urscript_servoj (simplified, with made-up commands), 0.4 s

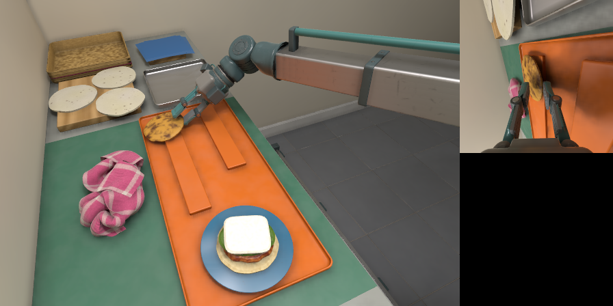R joints -27 82 174 171 52 -60 13, 775 538 43, 6 79 -60, -5 -60 -80, 26. Torso joints 630. Camera 169 643 498, 66 -26 -71, -38 -92 -2
servoj([-0.4656, 1.4226, 0.174, 0.171, 0.9039, -1.0545, 0.2239])
rq_move(187)
set_torso([0.630])

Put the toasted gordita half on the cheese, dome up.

servoj([-0.4472, 1.3550, 0.174, 0.170, 1.2608, -1.0079, -0.0227])
